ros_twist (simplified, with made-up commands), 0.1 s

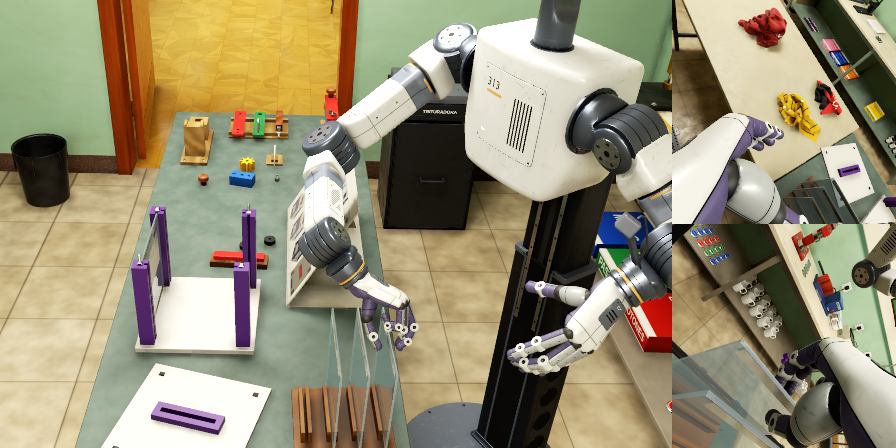R 463 124 195, 13 41 -90, -89 46 8, 23, tips 15 28 124, 24 66 125, 6 66 125, -10 40 66, -22 39 59. L 428 381 422, 36 -79 -49, -72 -57 39, 96, tips 15 12 123, 21 -106 124, 4 -106 125, -13 -107 122, -28 -104 102. Base. Camera 1145 944 1134, -47 -70 -54, -85 53 5

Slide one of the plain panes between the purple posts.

right_twist: {linear: {x: 0.000, y: 0.000, z: 0.000}, angular: {x: 0.00, y: 0.00, z: 0.00}}
right_gripper: {position: 0.015}
right_thumb: {thumb_x: 0.000, thumb_y: 0.019, thumb_z: 0.000}
right_index: {index_x: 0.000, index_y: -0.024, index_z: 0.000}
right_middle: {middle_x: 0.000, middle_y: -0.024, middle_z: 0.000}
right_ring: {ring_x: 0.000, ring_y: 0.000, ring_z: 0.000}
right_little: {little_x: 0.000, little_y: 0.000, little_z: 0.000}
left_twist: {linear: {x: 0.000, y: 0.000, z: 0.000}, angular: {x: 0.00, y: 0.00, z: 0.00}}
left_gripper: {position: 0.096}
left_thumb: {thumb_x: 0.000, thumb_y: 0.000, thumb_z: 0.000}
left_index: {index_x: 0.000, index_y: 0.000, index_z: 0.000}
left_middle: {middle_x: 0.000, middle_y: 0.000, middle_z: 0.000}
left_ring: {ring_x: 0.000, ring_y: 0.000, ring_z: 0.000}
left_little: {little_x: 0.000, little_y: 0.000, little_z: 0.000}
cmd_vel: {linear: {x: 0.000, y: 0.000}, angular: {z: 0.00}}
